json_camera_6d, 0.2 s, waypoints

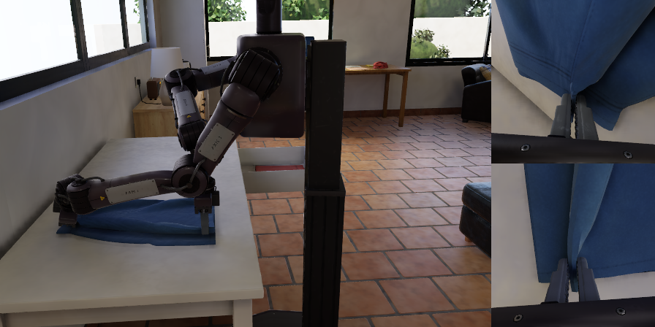R -118 191 1246, 2 95 31, -5 -31 95, 10. L -549 175 1323, -37 51 78, 6 85 -53, 5. Base. Camera 771, -2 -95 -31
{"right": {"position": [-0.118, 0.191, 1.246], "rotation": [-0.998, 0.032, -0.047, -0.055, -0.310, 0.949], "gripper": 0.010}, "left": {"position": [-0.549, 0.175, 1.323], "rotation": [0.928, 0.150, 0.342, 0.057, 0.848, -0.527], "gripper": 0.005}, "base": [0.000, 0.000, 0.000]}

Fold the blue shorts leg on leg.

{"right": {"position": [-0.117, 0.191, 1.245], "rotation": [-0.998, 0.034, -0.047, -0.055, -0.309, 0.950], "gripper": 0.006}, "left": {"position": [-0.549, 0.175, 1.322], "rotation": [0.927, 0.149, 0.343, 0.057, 0.849, -0.525], "gripper": 0.000}, "base": [0.000, 0.000, 0.001]}
